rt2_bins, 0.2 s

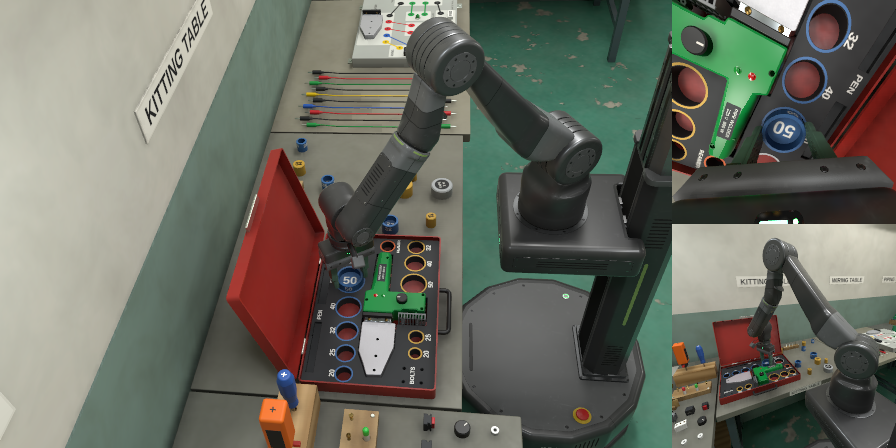R 504 196 39, 0 0 -100, 87 50 0, 58. Base. Camera 313 1118 1191, 15 -68 -72, -99 -12 -9

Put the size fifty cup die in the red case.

0 128 128 128 128 128 128 94 128 128 128
